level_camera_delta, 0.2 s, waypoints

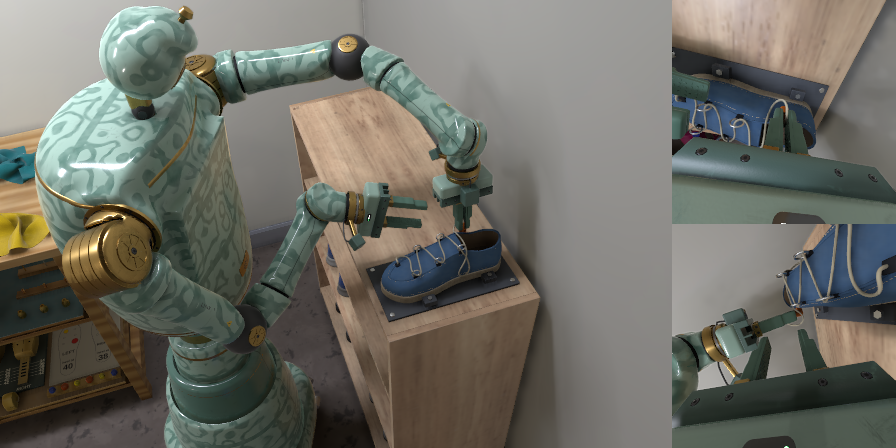R 95 881 904, 97 24 3, -24 97 -7, 39. L 188 915 905, 4 99 -10, 96 -1 28, 5. Base. Camera 1016, -6 70 71, 100 9 0

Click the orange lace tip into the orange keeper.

R500500500500500500500 L499503501499500501513 B500500500
